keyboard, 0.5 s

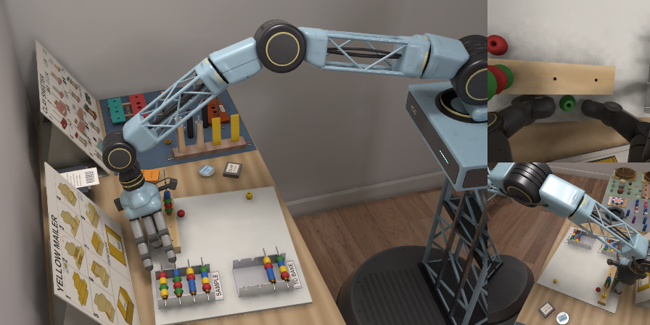R -224 1207 1156, 29 95 -14, 18 -20 -96, 31, tips 0 -29 158, 30 124 158, 0 26 160, -30 125 157. Camera 1228, 0 63 77, 100 0 0

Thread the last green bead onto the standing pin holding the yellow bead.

> x15 thumb 0 4 -1 index 0 -2 1 middle 0 -8 -1 ring 0 -3 2
